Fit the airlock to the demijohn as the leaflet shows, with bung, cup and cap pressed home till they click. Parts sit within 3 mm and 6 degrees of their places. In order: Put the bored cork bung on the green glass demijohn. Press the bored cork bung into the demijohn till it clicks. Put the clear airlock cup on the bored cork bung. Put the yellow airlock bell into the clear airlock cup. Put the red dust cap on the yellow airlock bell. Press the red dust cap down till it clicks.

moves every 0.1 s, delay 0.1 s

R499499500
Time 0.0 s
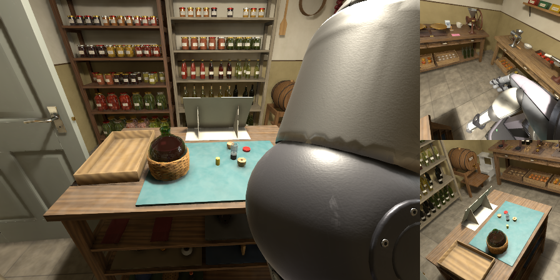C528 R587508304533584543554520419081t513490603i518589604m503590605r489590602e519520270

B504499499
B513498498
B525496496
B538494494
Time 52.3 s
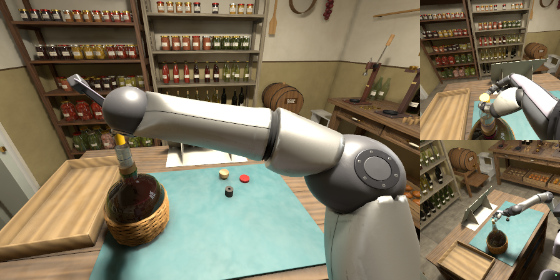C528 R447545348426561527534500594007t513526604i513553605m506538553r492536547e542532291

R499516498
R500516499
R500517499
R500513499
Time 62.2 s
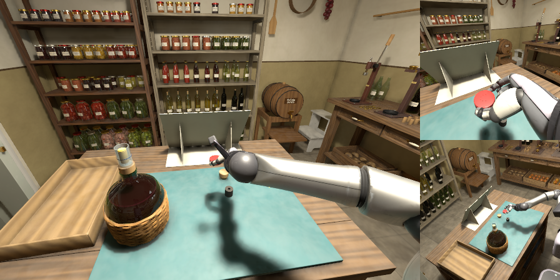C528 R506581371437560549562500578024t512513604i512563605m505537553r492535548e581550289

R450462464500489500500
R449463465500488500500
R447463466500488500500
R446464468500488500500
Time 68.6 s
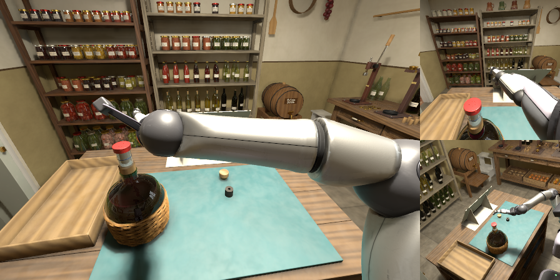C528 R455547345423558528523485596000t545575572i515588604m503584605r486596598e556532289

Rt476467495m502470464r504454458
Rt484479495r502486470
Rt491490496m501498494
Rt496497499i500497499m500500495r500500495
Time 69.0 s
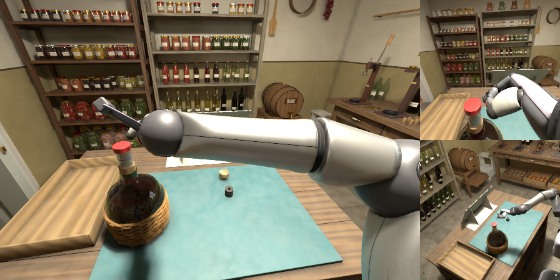C528 R455547345423558528523485596000t521540569i515543605m505536566r491533560e556532289

R495500500t498498499
R488500503
R481502505t499499499
R478504506
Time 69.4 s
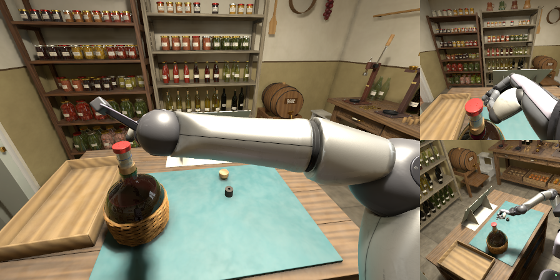C528 R454547346423558528523485596000t518537568i515540605m505537562r491534556e554532290

R481507505
R485510504
R491511502
R495512501
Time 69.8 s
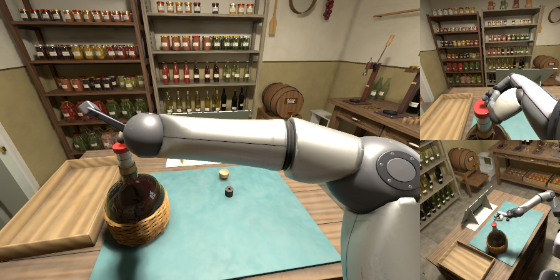C528 R448550348423558527523485596000t518537568i514540605m505537562r491534556e549533291

R497512500
R497514501
R497514501
R497515502
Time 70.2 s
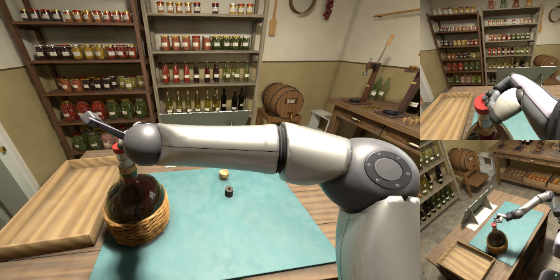C528 R447553348423558528523484596000t518537568i515540604m505537562r491534556e547534292

R497516502
R496516502
R496513502
R497508501
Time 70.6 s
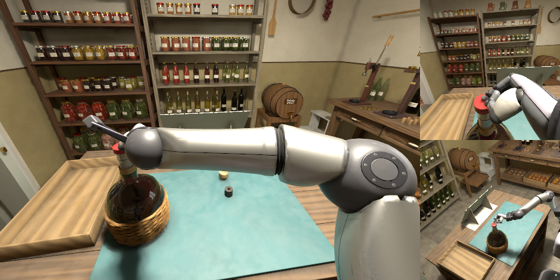C528 R446554349422556529523483596000t518537568i515540604m505537562r491534556e547534294

R498503500
R498497500
R504489498
R513481494i499500500
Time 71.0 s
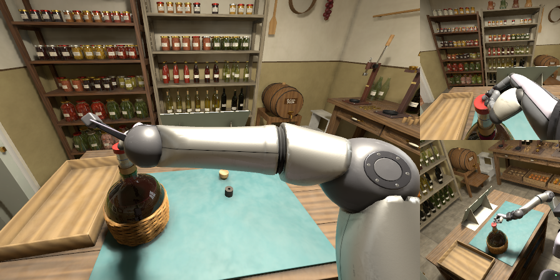C528 R447554348423558528523484596000t518537568i515540605m505537562r491534556e547534293

R521477491
R524482490
R520490492
hold
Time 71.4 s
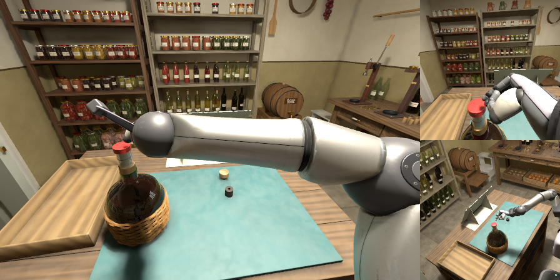C528 R452548346423558528523484596000t518537568i514540605m505537562r491534556e553532290

hold
R501499499
hold
hold
R509498495499501501500
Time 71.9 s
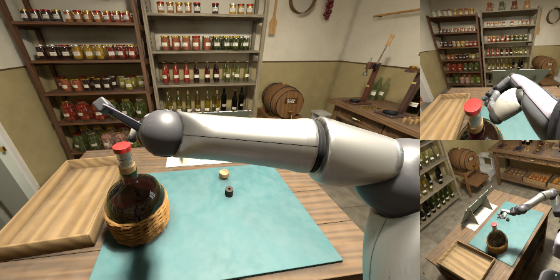C528 R456547345423558528523484596000t518537568i514540605m505537562r491534556e556532289

R521495491497503501500
R536492486494505502500
R547490482492506503500
R551490480491506503500
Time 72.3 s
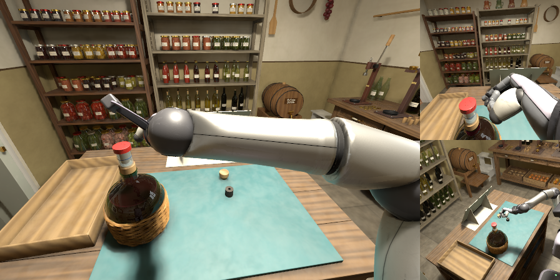C528 R461546343423558528526488596000t518537568i514540605m505537562r491534556e561532286

R549490481492506503500
R538492485493505502500e531510487
R526495489
R514497494497502500500
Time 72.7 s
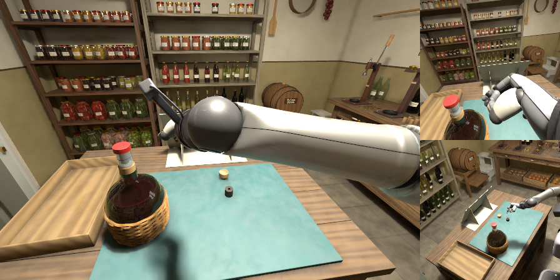C528 R477543337423557528533497594000t518537568i514540605m505537562r491534556e574534281

hold
hold
hold
hold
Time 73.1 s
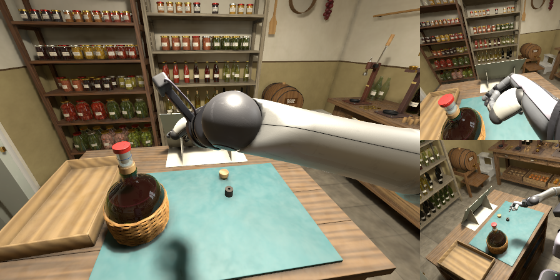C528 R481542336423558528534500594000t518537568i514540605m505537562r491534556e577535280

Rt500500502i500503501m500500501
Rt499498515i499513503m500501509r500499504
Rt497484532i500531504m499511529r500501520
R499500499t496464533i502539500m498537539r498522541
Rt496456520i503535496m499548531r498546541
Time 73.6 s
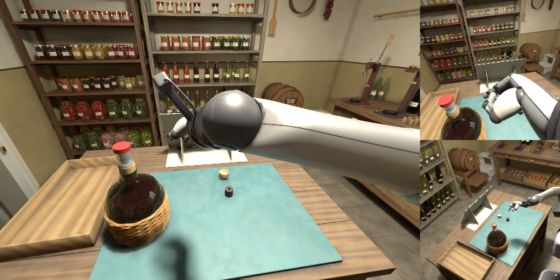C528 R481542336423558528534500594000t517537577i514548607m505537568r491533559e577535280

Rt498470506i503521496m500541513r498553523
Rt499483499m500518502
Rm500508499
Ri501500500m500504500r500506499
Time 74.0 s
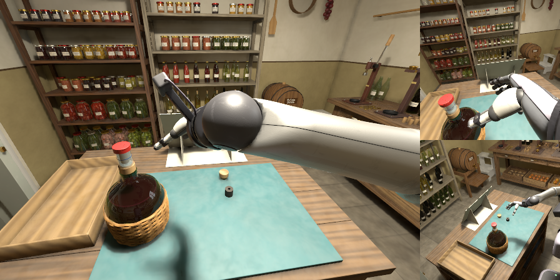C528 R481542336423558528534500594081t513493604i517589604m504586605r489584603e577535280

hold
hold
hold
hold
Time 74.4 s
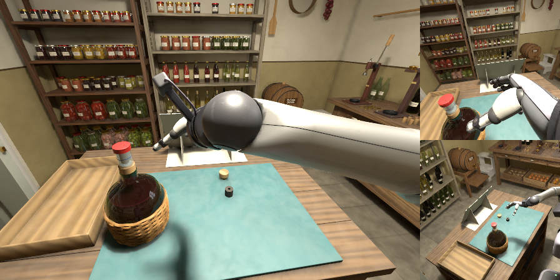C528 R481542336423558528534500594081t512490603i518589604m503590605r489590602e577535280

hold
hold
hold
hold
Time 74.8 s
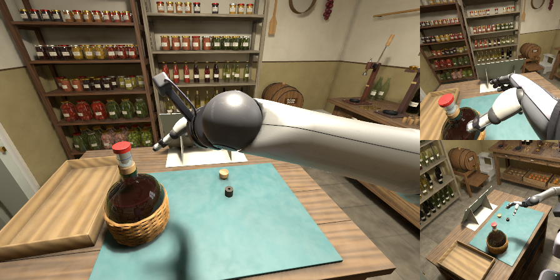C528 R481542336423558528534500594081t512490603i518589604m503590605r489590602e577535280

hold
hold
hold
hold
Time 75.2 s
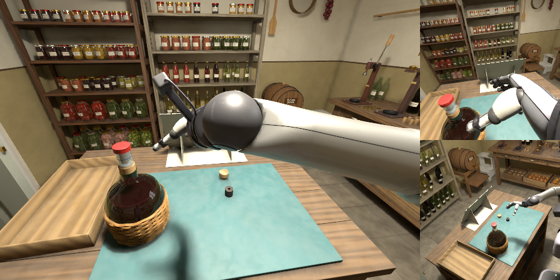C528 R481542336423558528534500594081t512490603i518589604m503590605r489590602e577535280

done
